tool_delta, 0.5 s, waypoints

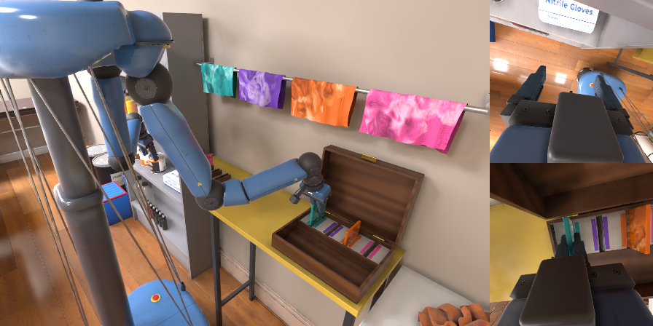R 271 588 844, 31 91 29, 68 0 -73, 12. L -509 640 1390, 17 97 19, 75 0 -66, 94. Base. Camera 693, 0 44 90, 100 -1 0

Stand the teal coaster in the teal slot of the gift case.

R494500513500499499488 L500500500500501501500 B500500500
